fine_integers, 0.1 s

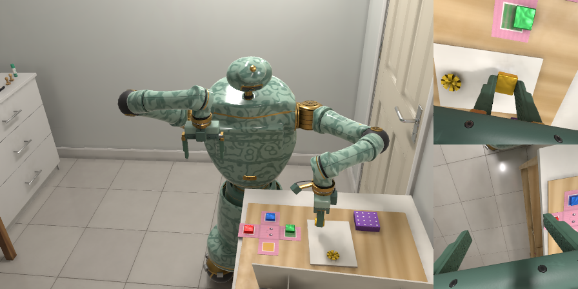R 453 -143 236, 0 0 -100, 0 100 0, 110. L 592 240 77, 0 1 -100, -99 13 0, 28. Base. Camera 1632 53 1005, -85 -11 -52, -9 99 -5
45319,-14338,23603,4,-31396,19,11000,59219,24015,7718,-20763,23559,120,2816,0,0,0

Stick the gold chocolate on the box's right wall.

45267,-14322,23638,5,-31406,5,11000,61541,17841,8146,-21024,23234,60,1967,-3,-16,2
